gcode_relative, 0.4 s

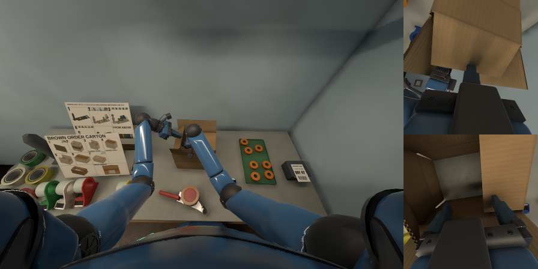R 538 36 198, 16 -2 -99, -3 -100 2, 94. L 593 134 262, 8 -72 -69, 99 11 0, 0. Base. Head 0 52. Camera 107 3 903, 61 0 -79, 0 -100 0

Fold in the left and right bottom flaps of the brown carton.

T2 G91 G1 X36.5 Y0.9 Z53.6 A-0.6 B0.0 C1.6 S0.0
M100 (base) 0.1 -0.3 0.0
